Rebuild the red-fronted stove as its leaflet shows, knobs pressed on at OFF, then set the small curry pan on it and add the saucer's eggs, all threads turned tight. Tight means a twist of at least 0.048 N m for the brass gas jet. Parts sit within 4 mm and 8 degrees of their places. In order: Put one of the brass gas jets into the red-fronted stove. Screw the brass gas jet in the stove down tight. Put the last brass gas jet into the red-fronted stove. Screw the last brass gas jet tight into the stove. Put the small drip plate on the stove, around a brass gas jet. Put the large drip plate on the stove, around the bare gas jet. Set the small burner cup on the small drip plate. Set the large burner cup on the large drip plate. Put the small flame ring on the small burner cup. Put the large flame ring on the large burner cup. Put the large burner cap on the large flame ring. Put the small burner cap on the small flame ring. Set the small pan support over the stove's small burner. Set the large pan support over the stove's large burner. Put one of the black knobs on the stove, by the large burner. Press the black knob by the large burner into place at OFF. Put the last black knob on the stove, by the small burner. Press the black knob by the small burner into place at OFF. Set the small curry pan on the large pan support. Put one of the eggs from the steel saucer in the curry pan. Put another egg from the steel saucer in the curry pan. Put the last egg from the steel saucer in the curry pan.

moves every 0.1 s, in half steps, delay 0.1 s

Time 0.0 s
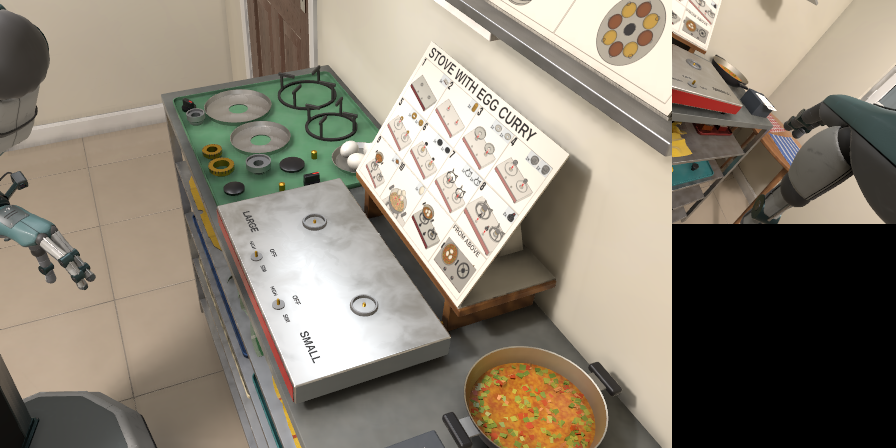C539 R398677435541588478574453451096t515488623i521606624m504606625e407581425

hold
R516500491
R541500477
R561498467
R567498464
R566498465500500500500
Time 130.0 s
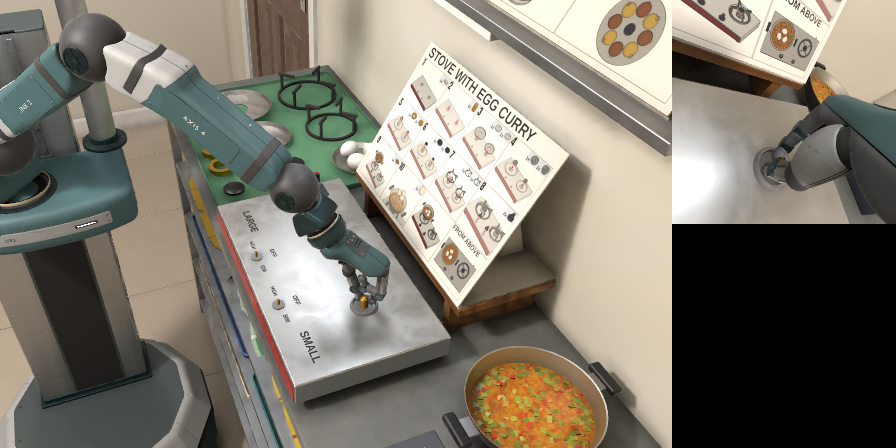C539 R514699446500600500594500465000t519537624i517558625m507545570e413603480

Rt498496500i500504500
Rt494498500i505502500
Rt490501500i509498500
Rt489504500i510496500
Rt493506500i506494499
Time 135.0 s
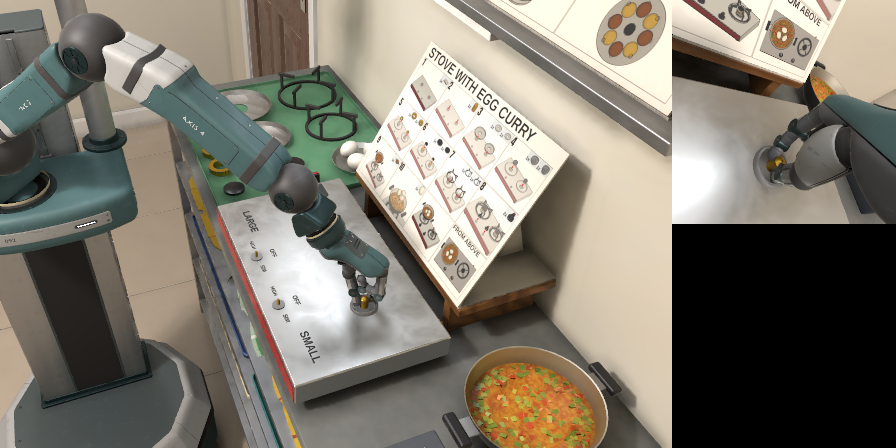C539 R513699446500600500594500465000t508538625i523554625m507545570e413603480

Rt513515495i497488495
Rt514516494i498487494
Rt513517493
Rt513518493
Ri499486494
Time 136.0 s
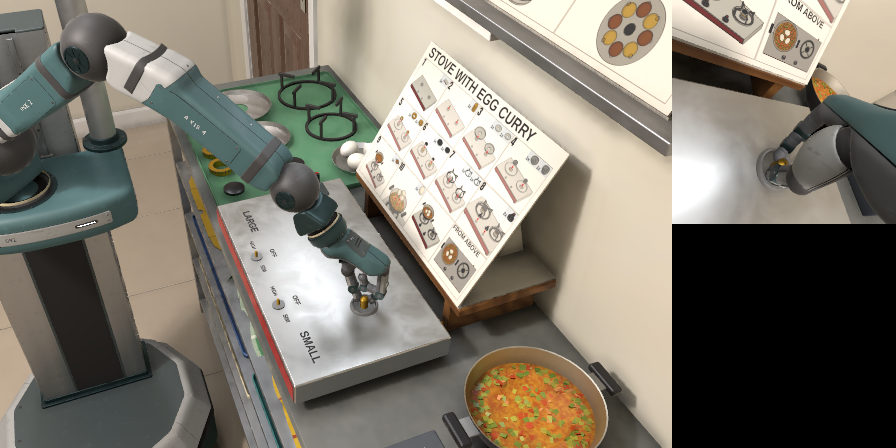C539 R514699447500600500594500466002t515535624i516559625m507545570e413603480

Rt491500500i507499500
Rt489504500i510496500
Rt492506500i507495500
Rt500508500i502492499
Rt507513498i496488497
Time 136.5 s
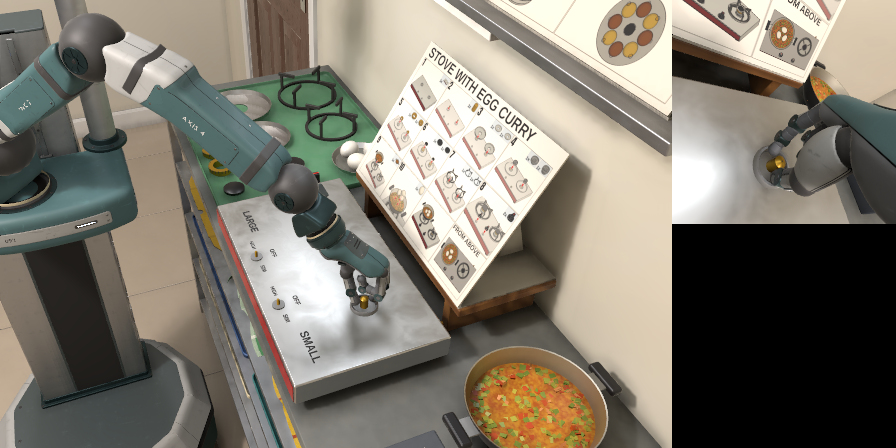C539 R513699446500600500594500465001t506536624i526558625m507545570e413603480

Rt512516496i494485495
Rt514512497i496490496
hold
Rt514513496i498490496
Rt512514495i497489495
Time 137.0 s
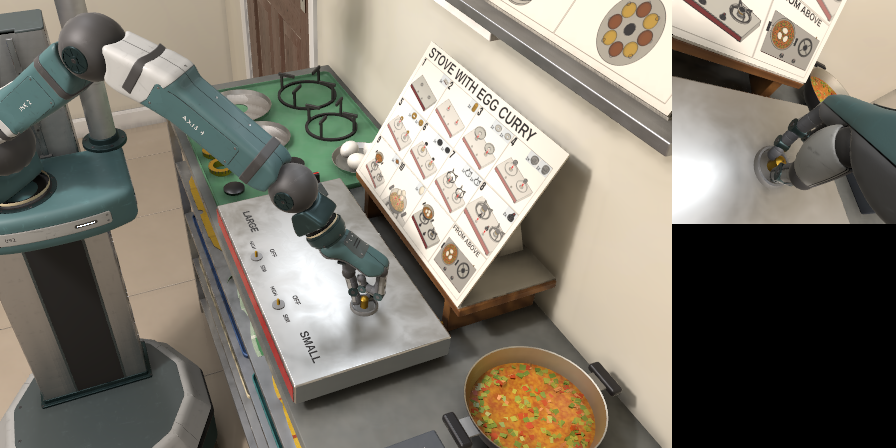C539 R513699446500600500594500465000t509538625i523554624m507545570e413603480

Rt512516494
Ri497487494
Rt511517493
Rt511518493
hold
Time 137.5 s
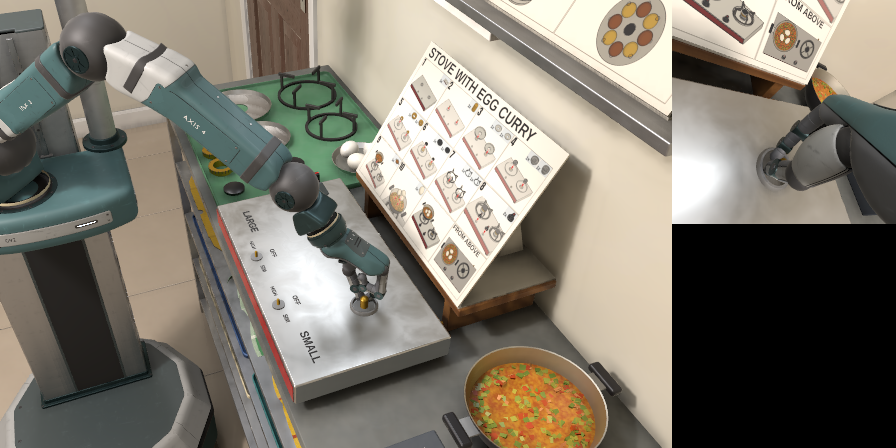C539 R514699447500600500594500466000t519541623i519553624m507545570e413603480

R495498491500502500500t498510496i500490496
Rt497501499i498498499
Rt497492501i497507501
Rt498490501i498509501
Rt497491501
hold
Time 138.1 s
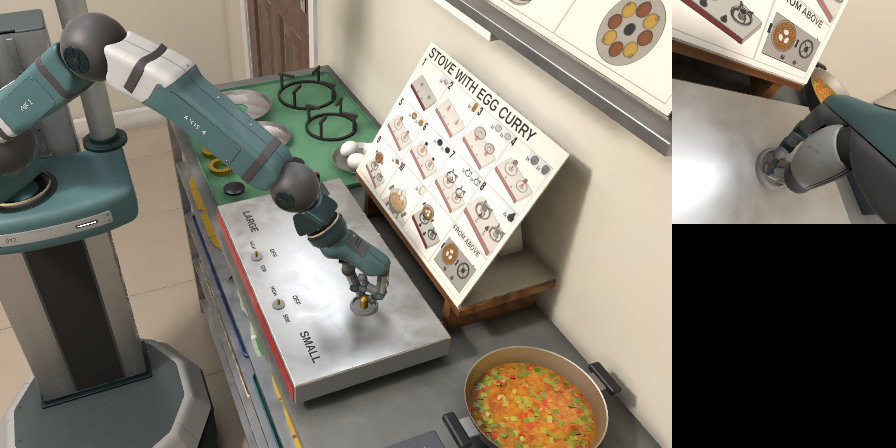C539 R514699447500600500594500465001t519536623i516560625m507545570e413603480

R501500501
Rt499499500
R500500503500500500500m500500501
Rt498499501i499500500m500499504
hold
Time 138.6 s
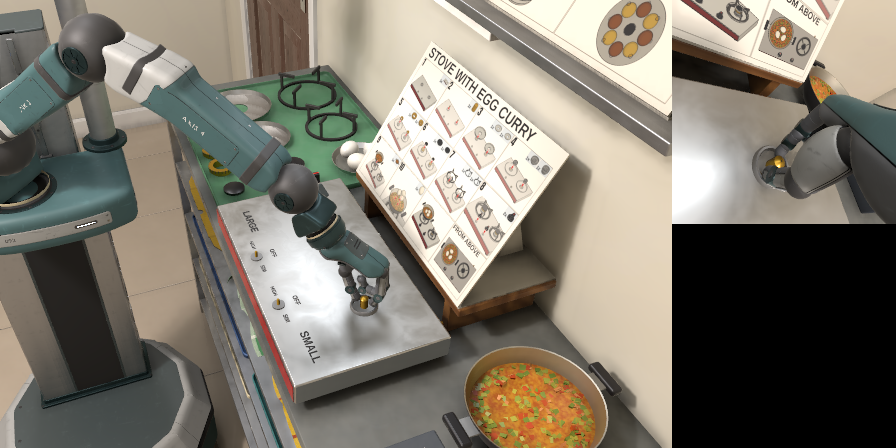C539 R513699446500600500594500465006t517533623i516563625m507545570e413603480

R499502499t499496501i500501500m500499503
Rt499495501i500501500
Rt499494501
hold
R500500500t499493501
hold
Rt499493501
R497500500t499493501i500501500
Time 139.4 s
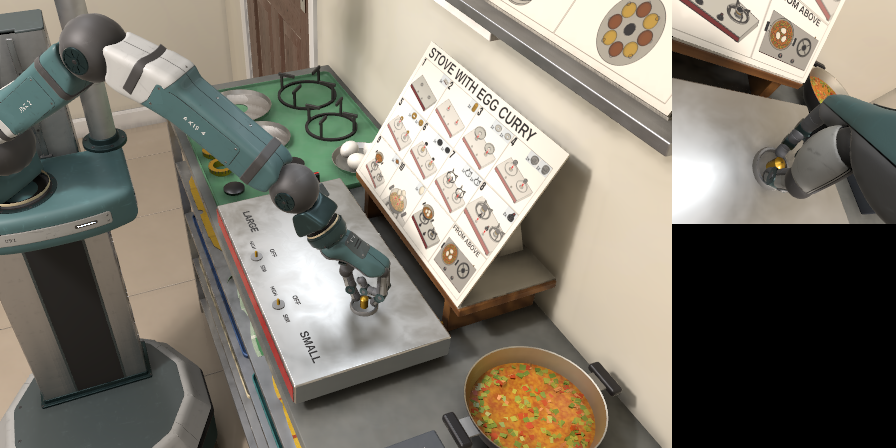C539 R514699446500600500594500465007t515531624i515564625m507543574e413604480

Rt499492501
hold
Rt499496501i500499500
R497502500t500501501i500496500
R499502499t500502501
Rt500503500i500496500
Rt500504500i500501500
R500500500t500501500i500499500
R500502500t501506498i501494498m500500499
Rt501507498i501492498m500500497
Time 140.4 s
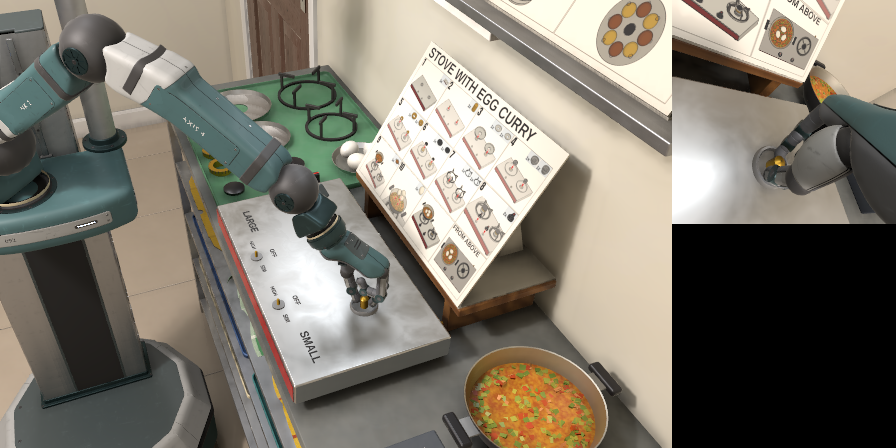C539 R513699446500600500594500465003t515534625i516561625m507543574e413604479

Rt501506498i501494498
R500502500t500507498i501494498m500500497
R500504500i501493498m500500497
Rm500500497
Rt501509497i502492497m500500497
Rt501511497i502490497m500500497
Rt501512496i502489496m500500497
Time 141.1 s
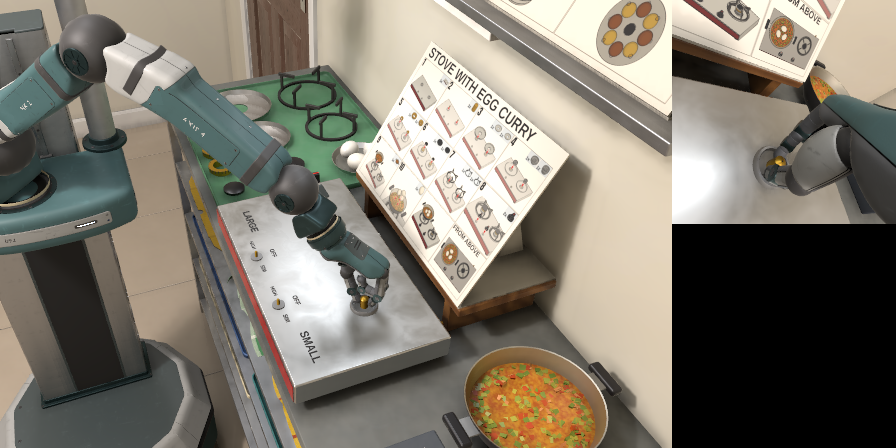C539 R514699446500600500594500465002t515535624i516559625m507544568e413604479

Rt501514496i501487496m500500497
R500504500t501514495i502486495m500500497
Rm500501498
Rm500501498
hold
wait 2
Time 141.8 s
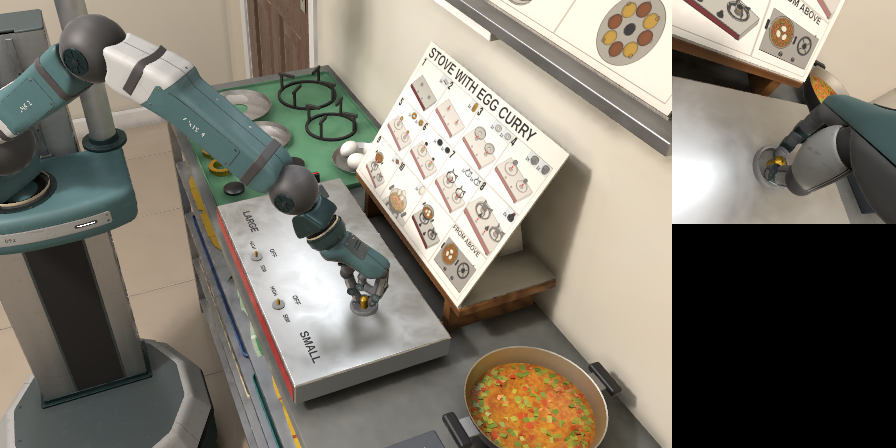C539 R514699446501600500594499465001t516535624i517558625m507545563e413604479

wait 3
R500500500t502512496i502488496m500500501
Rt500499499i500501499m500500502
Rt499495500i500505500m500500503
Rt496497500i504504500
Rt492500500i508500500m500500502
Rt489503500i510496500m500500502
Rt491505500i508496500
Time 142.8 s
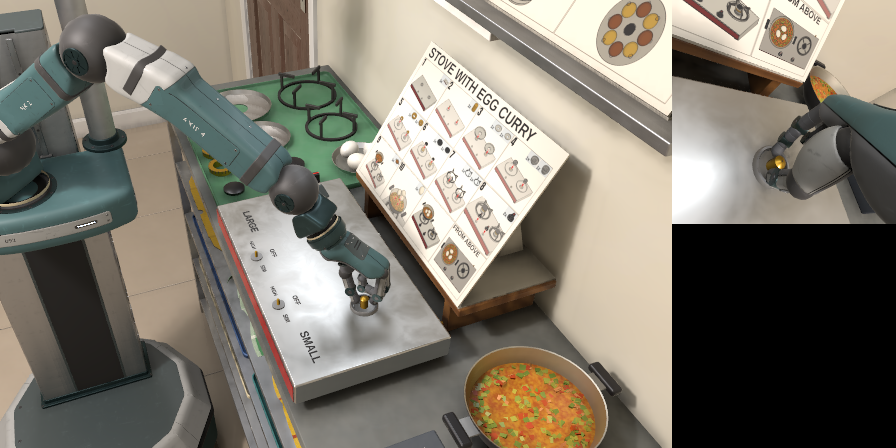C539 R514699446500600500594500465005t510533623i523560624m507545566e413604479

Rt497507500i502494500m500500502
Rt505511499i497491498
Rt510515497i493486495
Rt514510498i495490497
Ri496491497
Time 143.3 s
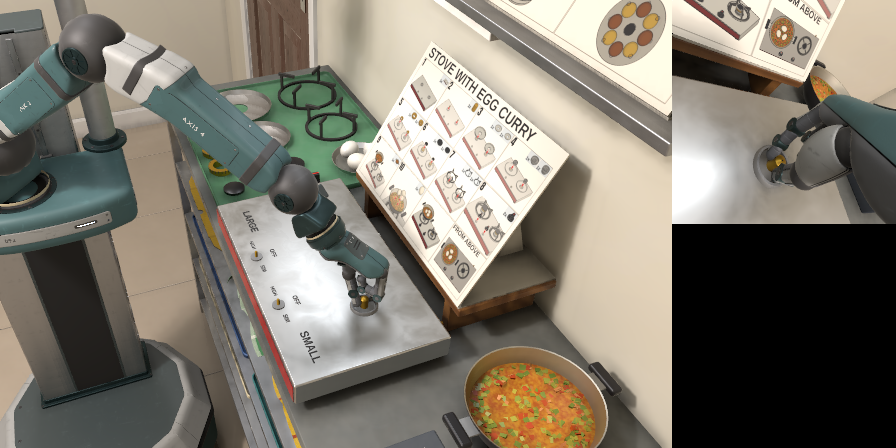C539 R513699446500600500594500465000t507538624i524553624m507545568e413604479

Rt513511497
Rt512513495i497491495m500500501
Rt511515494i497490494
Ri497489494
Rt511516494
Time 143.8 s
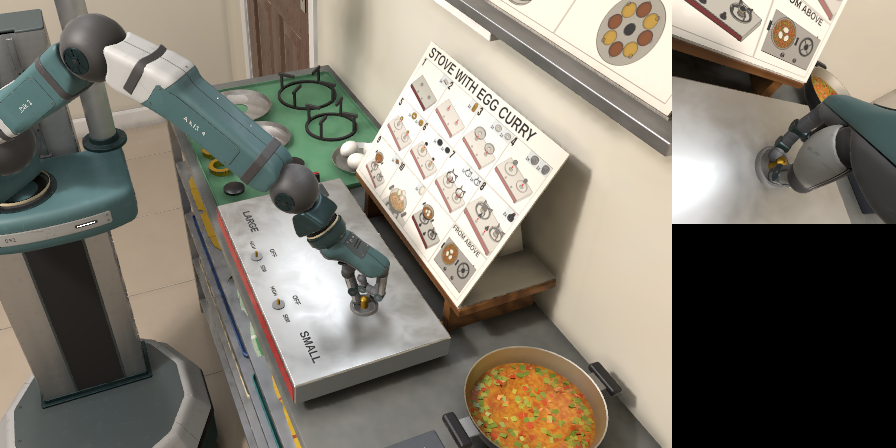C539 R514699447500600500594500465000t511536624i521553624m507545569e413604480

Rt507516493i498489495
hold
R496498490t497510496i500490496
Rt497502499i500498499
Rt498492501i499507501
Rt498489502i498510502
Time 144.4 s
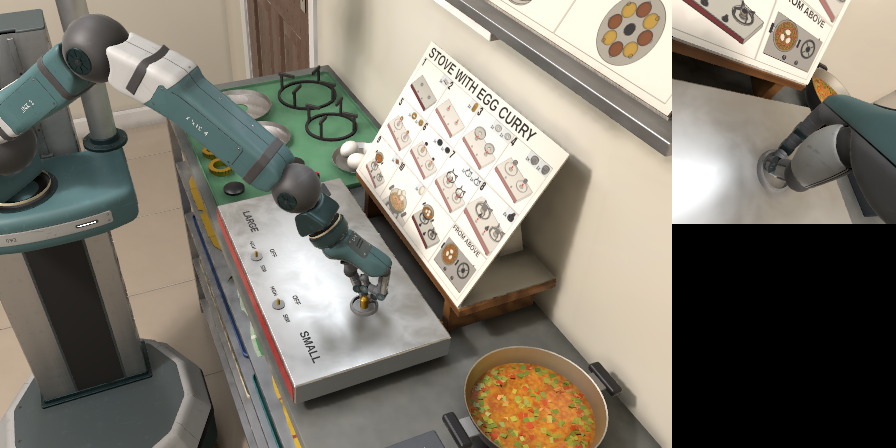C539 R514699447500600500594500465000t520542622i517553623m507545569e413604480

Rt497489502
R497500497t496494501
Rt497497500i501502500
Rt497498500
R500500500t500499500i500501500
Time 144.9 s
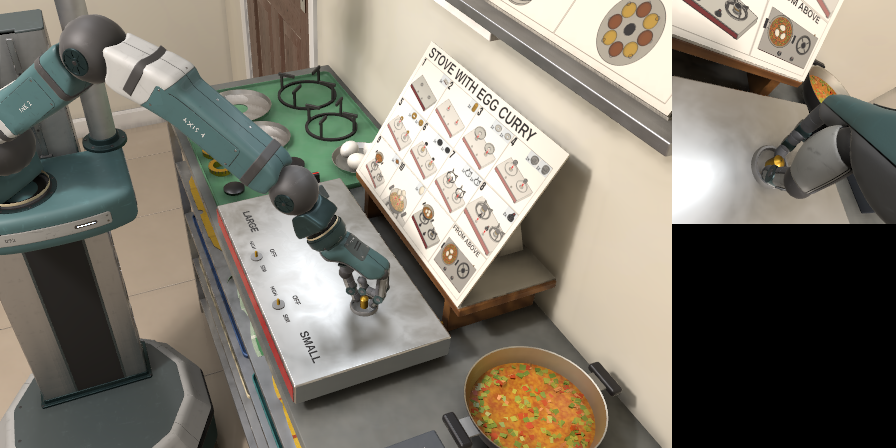C539 R514699446500600500594500465006t517533623i516561625m507545569e413604479

Rt499498501m499500502
Rt498498501
Rt498497501i499502500m500499505
R500498500t499502499i500497499m500499503
R499496499t500507498i501492498m500499499
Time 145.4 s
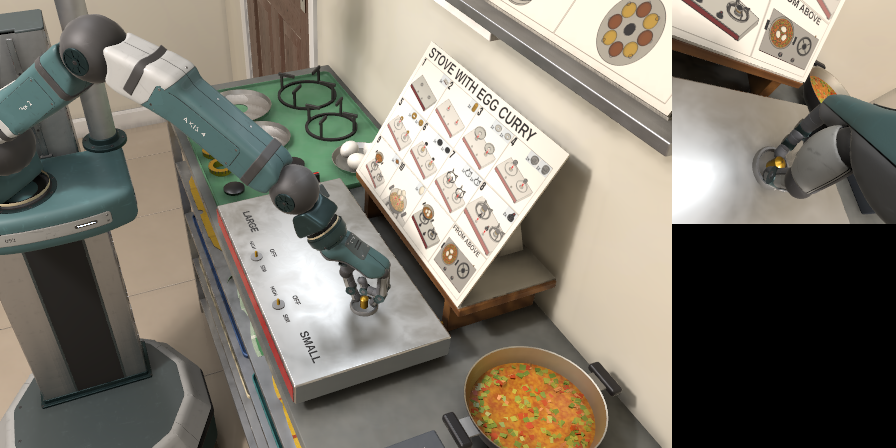C539 R514699446500600500594500465006t516532624i516562625m506544572e413604479

R499494499t501510497i502490497m500500497
Rt501508498i501493498m500500497
Rt500502500i500499500m500500497
Rt499499500i499501500m500500497
Rm500500497
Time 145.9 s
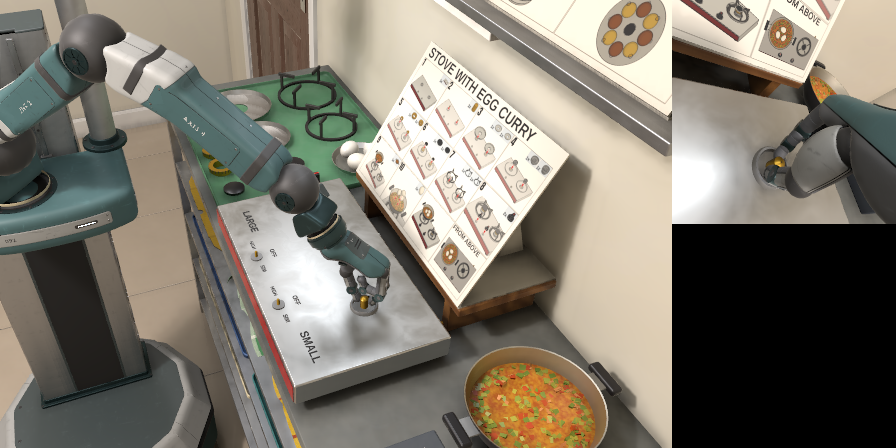C539 R514699446500600500594500465002t516534623i516559624m506544570e413604480

Rt500502500i500499500
hold
R499500499t500502500
Rm500500501
Rt500501500m500500502
R499500499i499500500
Rt499500500m500500502
Rt501511496i502489496m500500501
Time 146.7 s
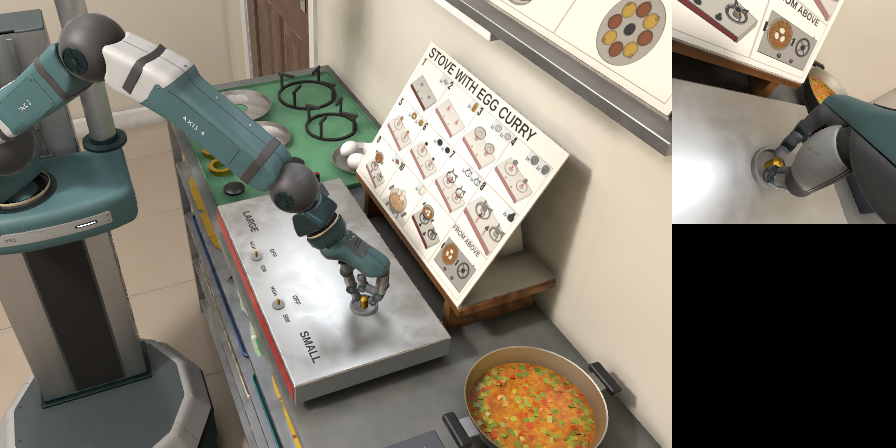C539 R514698446500600500594500465004t516533624i516560625m507544568e413603479

Rt500498500i500502500m500500501
Rt499494500i501505500m500500502
Rt495495500i504505500m500500503
Rt490499500i509501500
Rt488504500i511496500m500500502
Rt491507500i508494500
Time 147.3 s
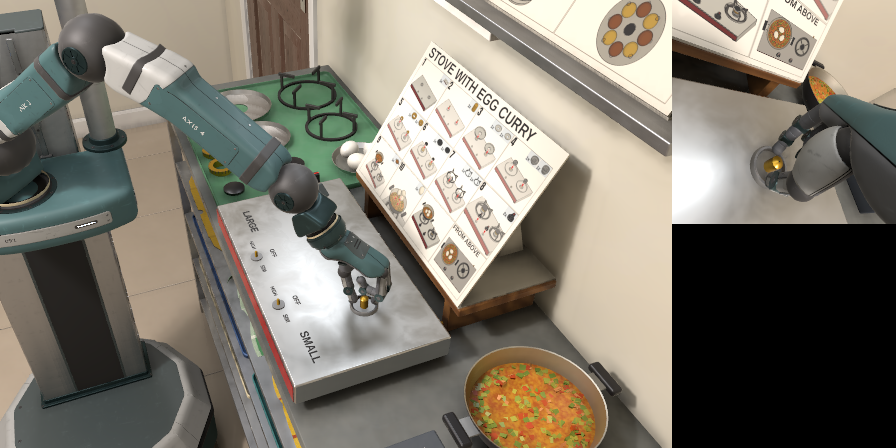C539 R514698446500600500594500465009t509530624i523563625m507544572e413603479

Rt499509500i502492499m500501502
Rt507513499i496488497
Rt512515497i493485495
Rt513509499i495490497
Rt513508498m500500501
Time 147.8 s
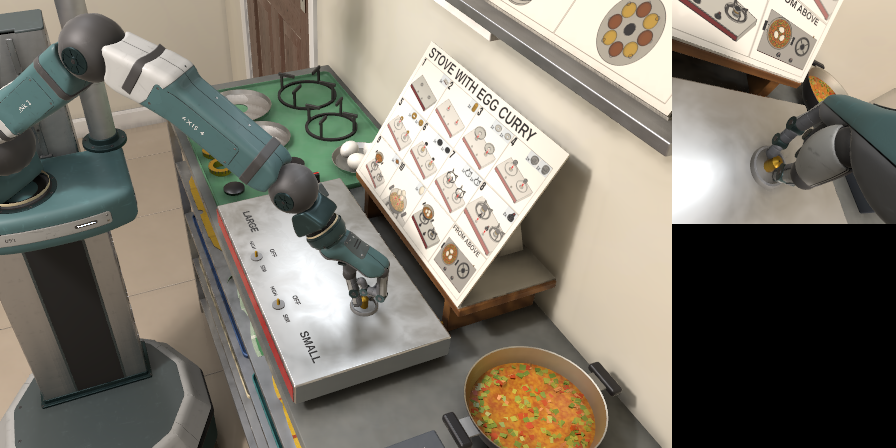C539 R513698446500600500594500465000t506539624i525554624m507545575e413603479

Rt512509497
Rt513510496i496490495
Rt513511495i495489494
Rt513512495
Rt514513495
Rt515514495i498489495
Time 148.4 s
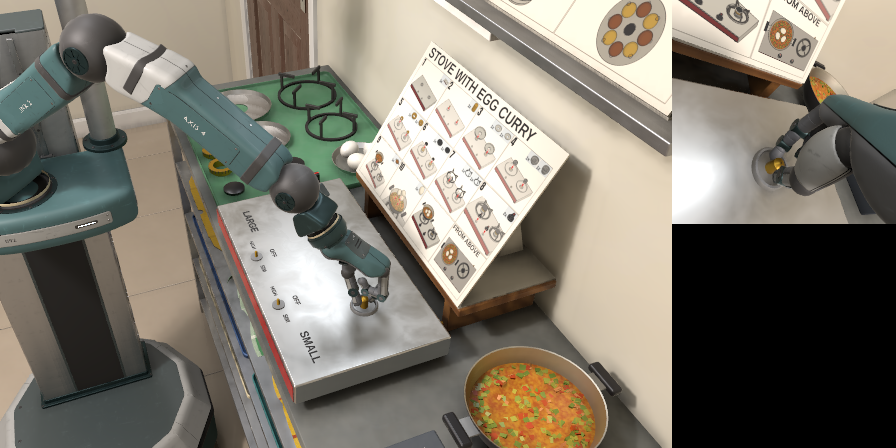C539 R514699446500600500594500465000t505537623i520554624m507544575e413604480

hold
Rt512512497i499490496
Rt513504499i499498499
Rt513494501i497508501
Rt514492502i497510501
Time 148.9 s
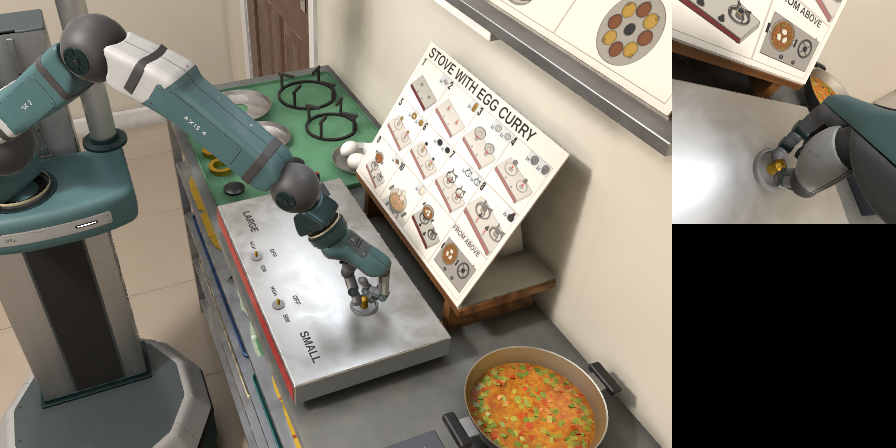C539 R514699446500600500594500465000t505535623i518555624m507544575e413604480

Rt507495501
hold
hold
Rt499499500
hold
Rm500499499
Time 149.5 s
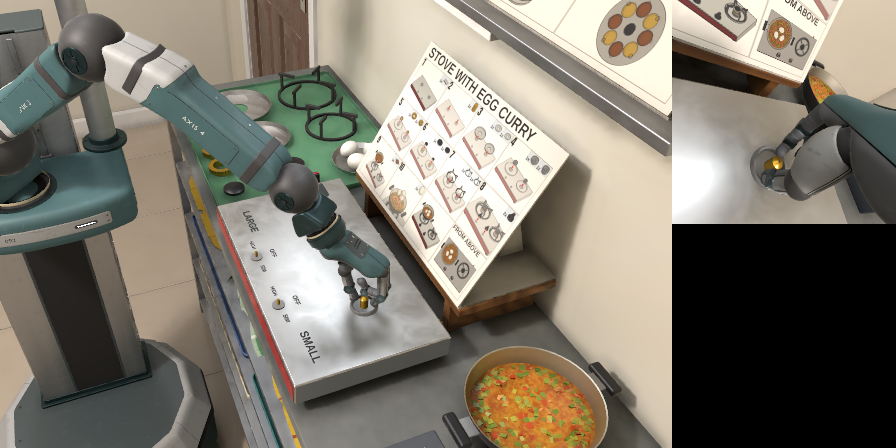C539 R514698446500600500594500465010t516529624i515564625m507544575e413603479

Ri500501501
R500496500
R500478500
R500456500
R500444500
R499448499
R500468500
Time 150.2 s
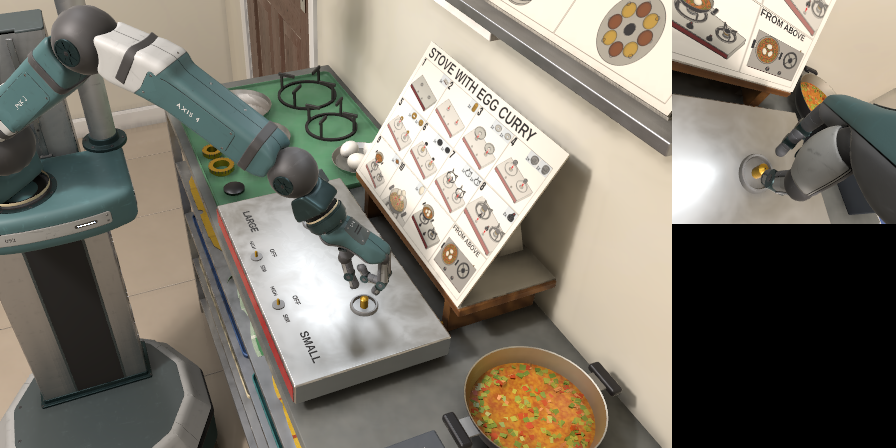C539 R514691446500600500594500465011t516529624i515565626m507544575e410601480

R500488500
R500498500
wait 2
Rt499496501i500505501m499500502
Rt499485503i500515502m499501517
Rt500476502i502528501m498520540
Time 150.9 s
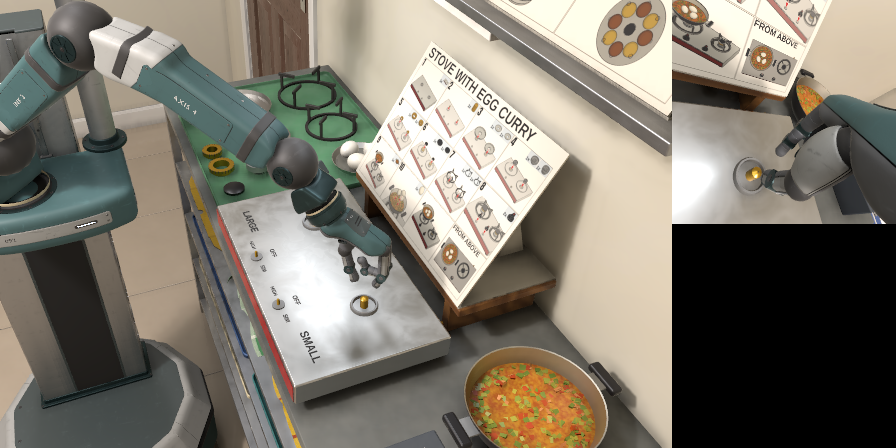C539 R514687446500600500594500465012t516528624i515566626m506544575e409599481

Rt500468499i503526500m497553546
Rt500475497i505523497m498552530
Rt500485497i504514496m500535509
Rt500492498i503508498m501513500
Ri501504499m501510500
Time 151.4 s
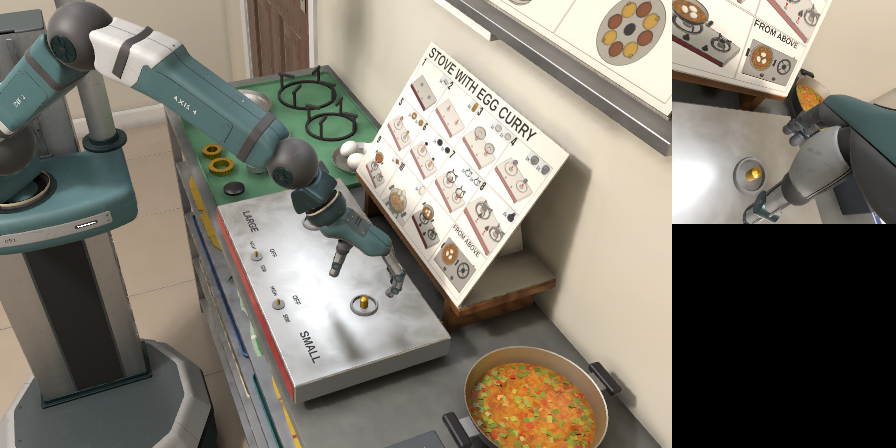C539 R514687446500600500594500465091t515492624i520602625m503595626e409600481

Ri500500501m500508500
Ri500499500m500506500
R497500503i500501500
R486500523500498500500i500501500
R470502551500494500500t500508501i500493501m500495500
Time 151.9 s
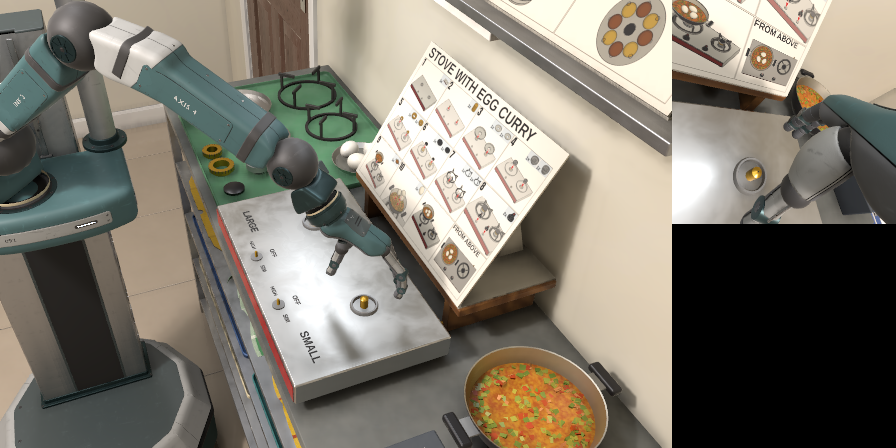C539 R514687446500600500594500465096t515488623i521604624m504606625e409599481

R453502577500490497500t500516502i500484502m500488500
R445504592499488496500t500515501i500486501m500488500
R439504600499486496500t500512500i500490500m500488500
R439504603499484493500t500510500i500491500m500488500
R440502604498484491500t500512500i500490500m500488500
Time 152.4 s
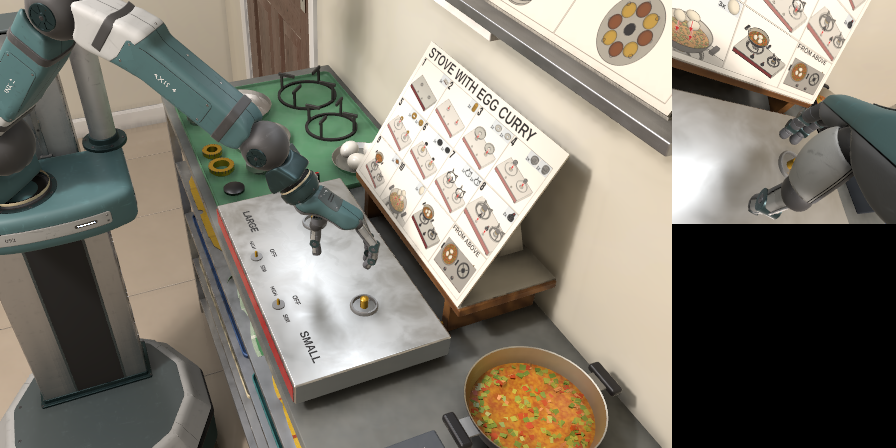C539 R502688464503600499596497473071t515505625i521589626m504593625e400590489

R440502604499482490500t500512500i500490500m500488500
R439502606499482490500t500510500i500490500m500488500
R439504606499482490500t500509500i500488500m500488500
R439504606501480489500t500508500i500493500m500495500
R439506606501478489500t500503500i500494500m500494500
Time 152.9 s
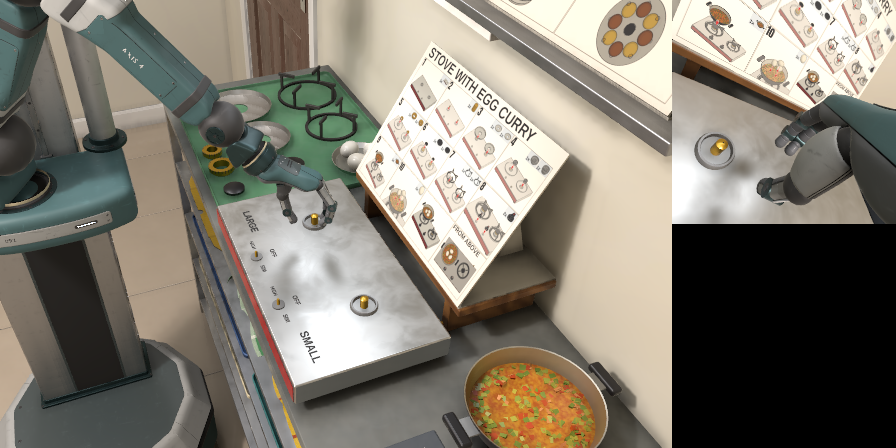C539 R489689487512599498598488487041t515519625i521575626m504575626e386581498

R439506606500478492500t500502499i500496499m500498499
R440506604500476492500t501511497i500491497m500494498
R442510603502476493500t500502500i500500499m500498500
R444512599502476496500i500502501
R456514583501480499500m500501501
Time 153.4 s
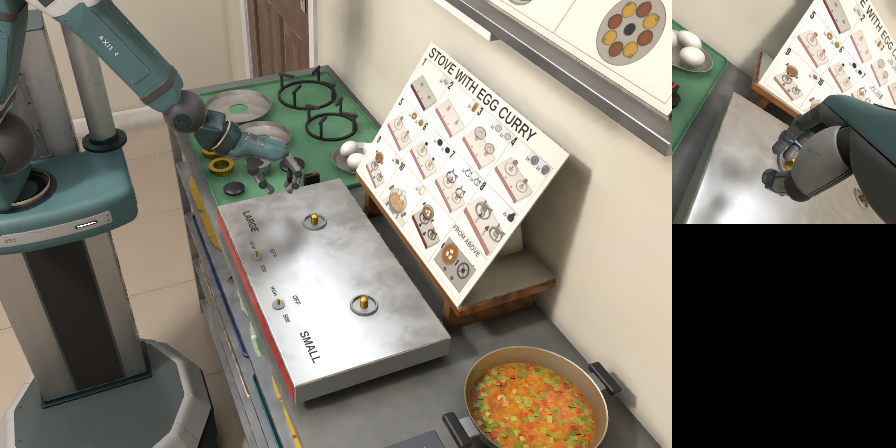C539 R472690515522598501597478508020t516530623i521563624m504567624e377577504

R468516561503486500500
R482514537503492500500t500499500
hold
hold
Rt500504500i500496500m500496500
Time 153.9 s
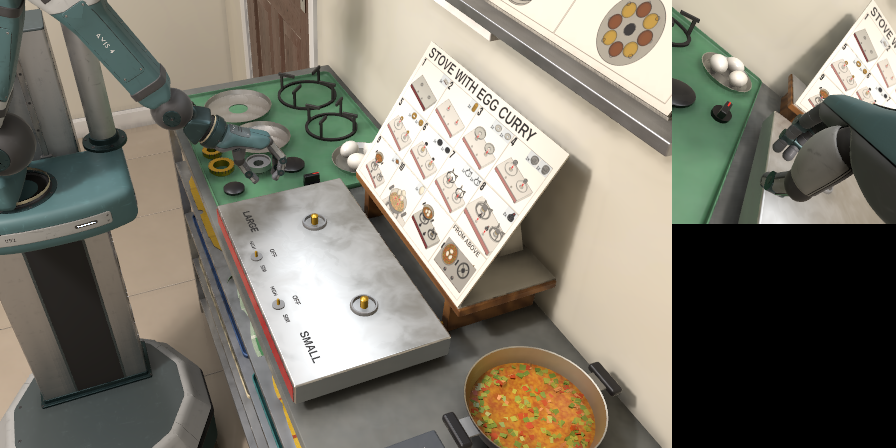C539 R465693528523597505596477518026t515526624i521567626m504567625e376577507

Rt501509498i500493498m500497499
Rt500503500i500497500m500497500
Rt501510497i500493498m500497499
Rt499498501i500501501m500499501
hold
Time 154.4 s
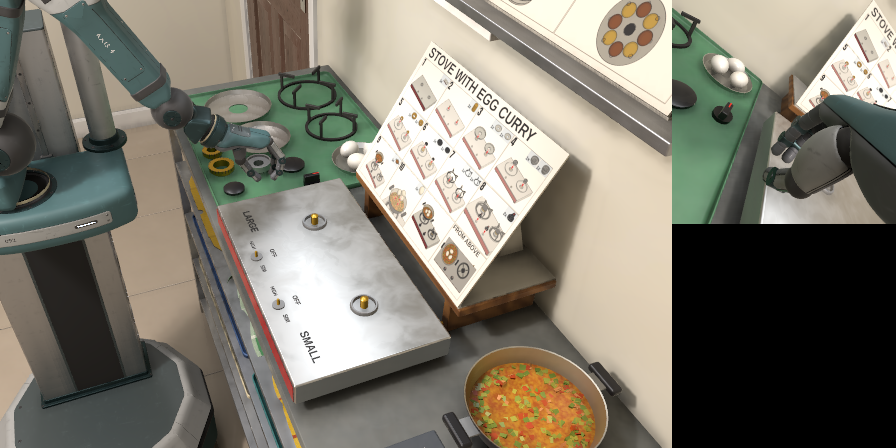C539 R465693528523597505596477518014t516533624i521561625m504563625e376577507

hold
hold
Ri500501500
hold
hold
R500502500
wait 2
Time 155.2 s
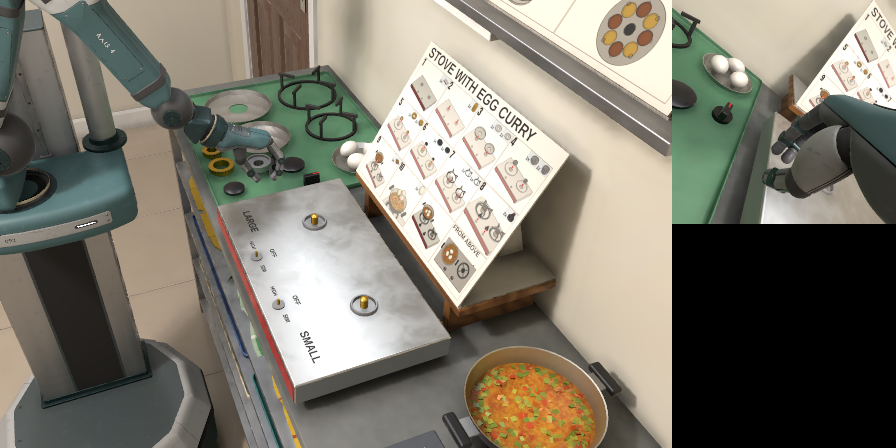C539 R465693528523597505596477518018t515530625i521563626m504563626e376577507

hold
hold
B495500500
B484500500
B471500500
B460500500
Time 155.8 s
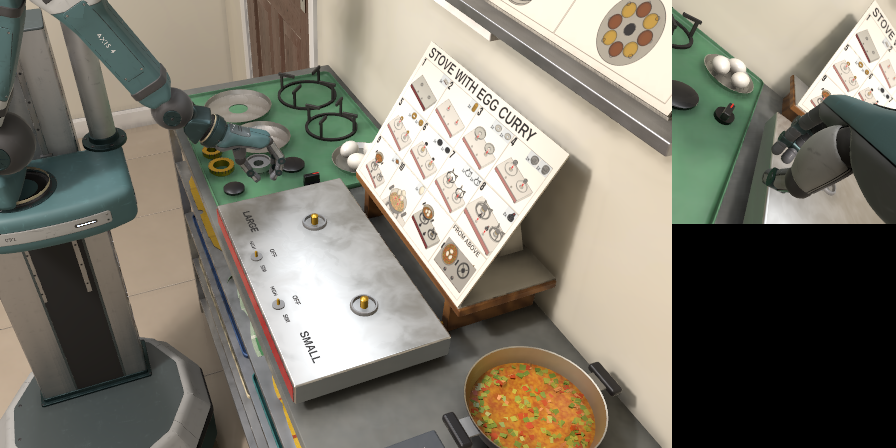C539 R465694529523597505596477518018t515530625i521563626m504563626e375577509

B450500500
B441500500
B435500501
B432500501
B431500501
